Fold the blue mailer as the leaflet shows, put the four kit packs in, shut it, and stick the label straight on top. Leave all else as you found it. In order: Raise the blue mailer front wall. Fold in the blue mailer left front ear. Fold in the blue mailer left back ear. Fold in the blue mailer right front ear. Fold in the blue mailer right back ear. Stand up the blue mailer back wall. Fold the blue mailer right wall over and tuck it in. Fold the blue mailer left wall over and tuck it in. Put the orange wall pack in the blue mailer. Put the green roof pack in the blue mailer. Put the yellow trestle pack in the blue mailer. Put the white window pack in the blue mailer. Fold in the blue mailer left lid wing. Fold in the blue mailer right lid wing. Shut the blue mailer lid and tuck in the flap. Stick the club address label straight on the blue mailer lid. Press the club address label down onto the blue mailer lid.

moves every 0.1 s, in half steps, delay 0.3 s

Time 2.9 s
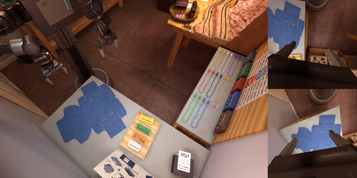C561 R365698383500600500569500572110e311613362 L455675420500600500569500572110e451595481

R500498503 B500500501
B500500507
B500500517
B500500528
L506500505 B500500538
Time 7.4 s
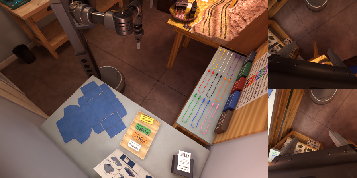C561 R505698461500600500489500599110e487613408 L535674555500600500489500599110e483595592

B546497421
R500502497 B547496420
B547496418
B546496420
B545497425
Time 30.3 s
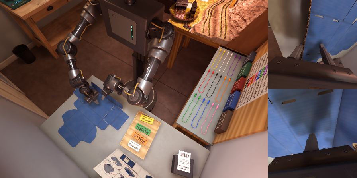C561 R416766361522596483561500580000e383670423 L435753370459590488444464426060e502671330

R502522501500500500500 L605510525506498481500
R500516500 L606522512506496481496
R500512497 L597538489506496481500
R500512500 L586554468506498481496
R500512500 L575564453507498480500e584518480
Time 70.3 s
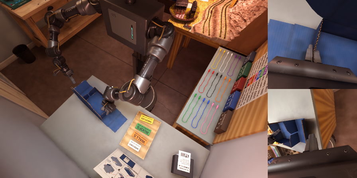C561 R365752404530586458429549551000e349658485 L438768339470589467425499566003e497665329

R519526484492502488500
R538546472484502478500
R544548467486500483500
R537526466491500492500
R534496466494500500500
R533470465493500505500
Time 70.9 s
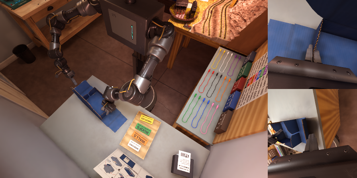C561 R369757402535581454434557549000e350663484 L438768339470589467424499566003e497665329

R534454463492500506500
R538452462493500505520e494482492
R540462460493500505500e496488483
R540474460492500506540
R540486460491500508539
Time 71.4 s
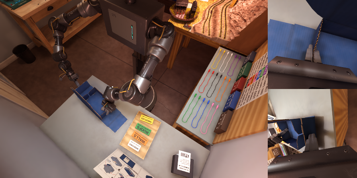C561 R378754393536577448434561544000e352666482 L438768339470589467425499566003e497665329

R540498460492500509540
R538508459492502512531
R534512461495502515528
R530512462501506520500
R527512463508510525495
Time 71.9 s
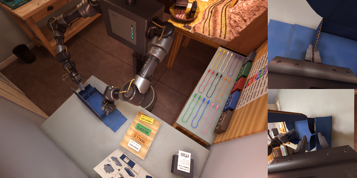C561 R389748384531576442430559540046e352666477 L438768339470589466424499566003e497665329

R523516467512512529500
R518524473516514530485
R509534481519516533500
R502540486521516531489
R494542495523516528500
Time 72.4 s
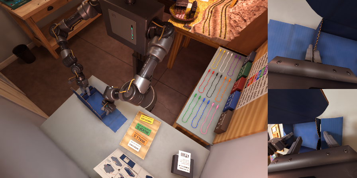C561 R397751375512581443423544546069e356670464 L438768339470589466424499565003e497665329

R487540500525516527490
R483534504525516527500
R482526506522516524500
R485516505514510515500
hold
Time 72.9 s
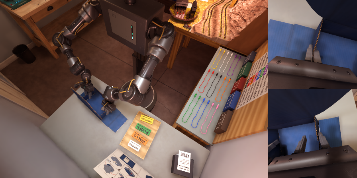C561 R397760373483590459422514562038e367673444 L438768339470589466424499565003e497665329

hold
R495496506503500500500
R502482507504500495500
R508458509503498490500e480470501
R507436517503496484500
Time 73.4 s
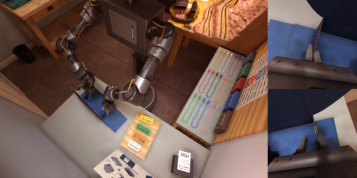C561 R396762373471590468426500567036e374675436 L438768339470589466424499565003e496665330

R499424523501494474500
R486424528497492466512
R465436538493490465500
R444450550490490465522
R432474555489490464500
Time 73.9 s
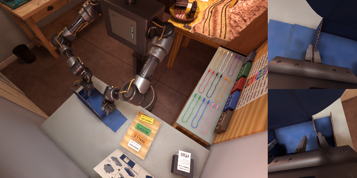C561 R398749377482593469425507565038e367667439 L438768339470589466424499565003e496665330

R430490553489492464500
R451498532493494478500
R480500511
R498502496
hold
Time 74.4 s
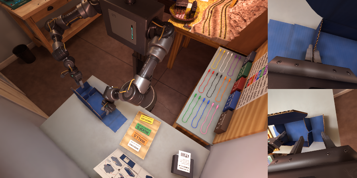C561 R385739390513592462426535558060e351661470 L438768339470589466424499565003e497665329

R498504499498500496522
R499512502494498482500
R499522502489494470540
R501538498486494461500
R502554494486496464500
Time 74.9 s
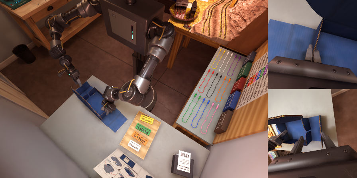C561 R382739392518590460427539556060e350661475 L438768339470589466424499565003e496665330

R508570488492498475500
R512578484
R516570482
R515554486
R512534486500500500500
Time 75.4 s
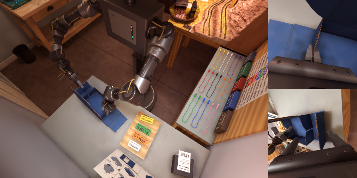C561 R383749391542578454439562548100e353670480 L438768339470589467424499565003e497665329

R510520488
R512508484
R514502483
R516498482
R510490488496500502500
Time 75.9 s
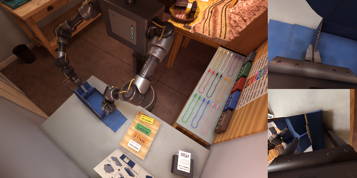C561 R387761388544577454439563548100e358677474 L438768339470589467424499565003e497665330

R505478494493500505500
R509466492491500508500
R515460489487500510500
R520458486485500511500
R527460481485500511500e494492513
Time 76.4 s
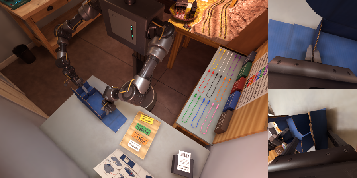C561 R389759386542578452438562547101e358677474 L438768339471589467424499565003e497665329

R527468478487498510500 L500514497496498502500
R508492491494498500500
R483518507505500491500
R469542518512500486500
R469550518515500486500
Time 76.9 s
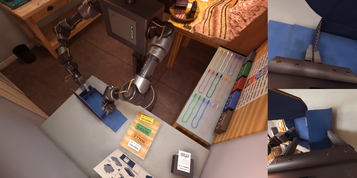C561 R394750383533576444431560541101e356675478 L438768339470589466424500565003e497665329

R481536513
R492514503
R498504499501500498500
hold
hold
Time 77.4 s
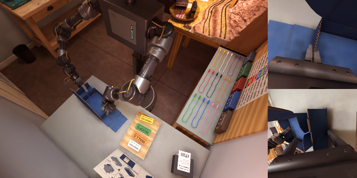C561 R389758387540577450436562545100e357676477 L438768339470589466424500565003e497665330

hold
R491512498505498497500
R485522495508498494500
R491522492508498494500
R501516490
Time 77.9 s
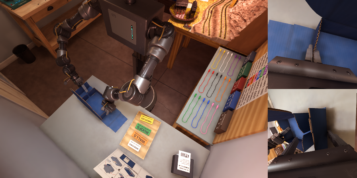C561 R389758387540577450437563545100e357676477 L438768339470589466424500565003e497665330

R512508486503500497500
R515502486501500498500
R516496487497500503500
R511486491492500509500
R512474492488500511500
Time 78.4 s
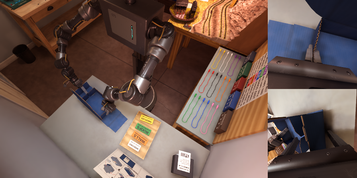C561 R388761385544578455438563548100e358677471 L438768339470589466424500565003e496665330

R516468490485500511500
R520466486485500511500
R524466478485500511500
R526470473482500511500
R525476471482498511500
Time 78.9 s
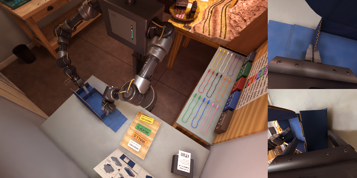C561 R391757384538577449434561544101e358677474 L438768339470589466424500565003e497665329

R523482470487498510500
R522486469492500506500
R520492467495500503500
R518494470495500503500
R511498481
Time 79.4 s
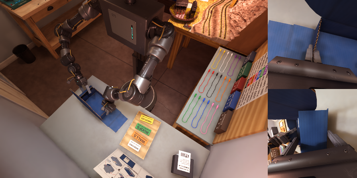C561 R397750378530574440427559536101e358678476 L438768339470589466424500565003e497665330

hold
hold
hold
R493506496500496500486
R485510495502496501473
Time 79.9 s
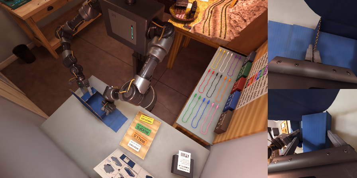C561 R401748373528573437426558534101e359679472 L438768339471589466424500565003e496665330

R484514497
R486514498503500503472
R489512498503500505500
R488510495502504510495
R492512493508506515500
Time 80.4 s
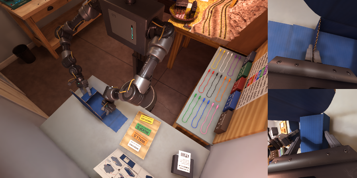C561 R399750373528573438425557533076e359679472 L438768339471589466424500565003e497665330

R494512492516510519500
R495514488519512524500
R496516486518516528497e515492436
R498522487519516530500e523496430
R498528490521516531494
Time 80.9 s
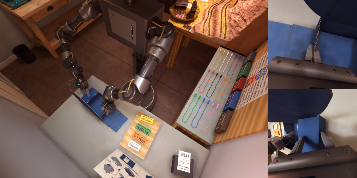C561 R397752373518579442421547540057e360679468 L438768339471589466424500564003e496665330

R495532493521516528500
R492536493520514525489
R487536500522514524500
R492534501519512521500
R492522503512508513500
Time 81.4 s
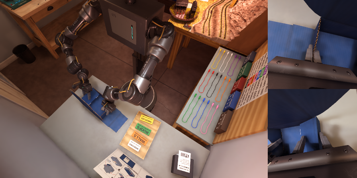C561 R396757371489589455419519556049e367678451 L438768339471589466423500564003e496665330

R495510503506504505500
hold
hold
R497514497507502501503
R497526495515504505509
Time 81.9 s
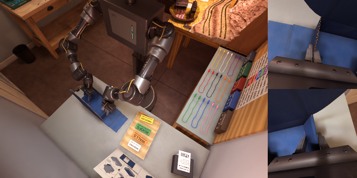C561 R394763371472591468423499564038e375681441 L438768339471589466423500564003e496665330

R498530496518506510500
R494526500516508512493
R493516505512506510500
R490506505508504507467
R490502505
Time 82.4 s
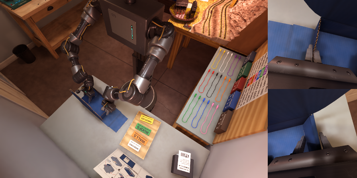C561 R394766371469592476425492566048e380682435 L438768339471589466424500564003e496665330

R488502508503502503490
R489502506503502503490
R492502503503500500490
R496502499500498497490
R494498498494494492490
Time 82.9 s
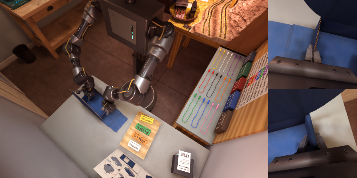C561 R392767373465592480427487567027e381682434 L438768339471589466424500565003e497665330

R498498496489492488490
R498498496488494490490
R497498497491496495492 L500514497
R497500497496498499494
R498498496499500502495
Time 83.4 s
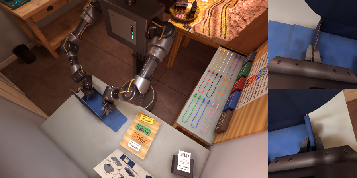C561 R392767373473592474424496565016e376682440 L438768339471589466424499565003e496665330

R498498496499500502495
R498500496499498502495
R500500497
R500502497499498502504
R497510495493498505500
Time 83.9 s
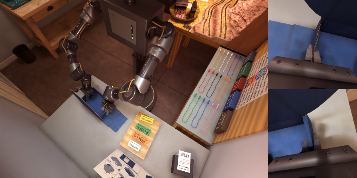C561 R392767373476592470423500564010e374682443 L438768339471589466424499565003e497665330

R495518493488500511500 L500514497496500502513
R497524495488500511500 L498510499
R495532496489500509500 L498506499
R497536497489500509500 L497504497
R497538497489500509500 L497502495
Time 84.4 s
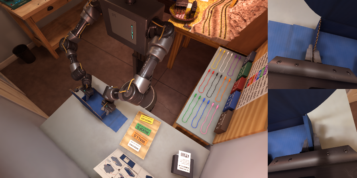C561 R392767373474591468423501564010e374682443 L438768339471589466423500564006e496665330

R497538497489500509500 L498478496
R498536499489498509510 L500448497
R497536500492500512505 L501430496
R496536502495500515500 L505430491503500500493e508446475
L521432476515502497500
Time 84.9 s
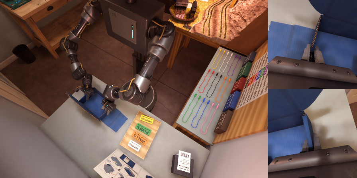C561 R391768372473590466423501564010e374683444 L439764339470589465424500565016e496664329

R494534500492500512492 L540436460530504496484
R496524499493500508500 L562456440539506497500
R497514497493500505500 L569480435541508501500
R498510496 L548494454527506502500
R497510495490500505497 L517498483
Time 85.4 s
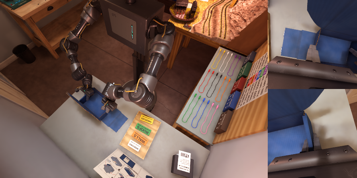C561 R392768372473591467423500564010e374683444 L445746335470593477425492565000e506650320

hold
hold
hold
R495512496493500508500
L500506497
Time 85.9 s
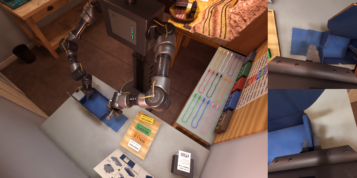C561 R392768372475591467423501563009e374682444 L453744328469595492427482566000e525646314

hold
L498504499
hold
hold
L532518469501498490500
